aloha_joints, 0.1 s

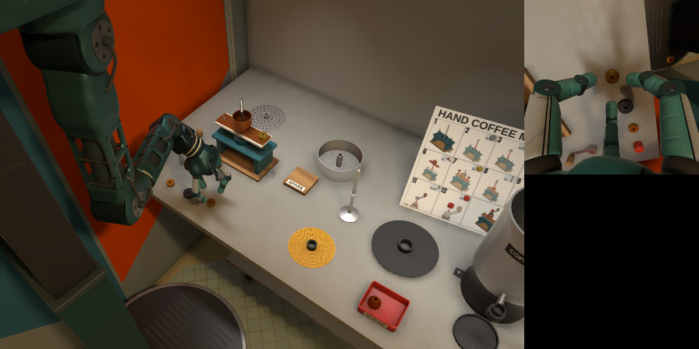R joints -31 -14 102 -42 -81 -106, 309 39 816, -3 -10 -99, -75 65 -4, 46, tips 0 -32 152, 27 15 152, -27 16 153. Torso joints 790. Base. Camera -157 -611 1774, 48 45 -75, 67 -74 -2
[-0.537, -0.242, 1.786, -0.738, -1.408, -1.850, 0.31, 0.000, -0.032, 0.152, 0.027, 0.015, 0.152, -0.027, 0.016, 0.153, 0.790, 0.000, 0.000, 0.000]

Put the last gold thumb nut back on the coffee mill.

[-0.543, -0.235, 1.677, -0.748, -1.330, -1.779, 0.31, 0.000, -0.032, 0.152, 0.027, 0.015, 0.152, -0.027, 0.016, 0.153, 0.790, 0.000, 0.000, 0.000]
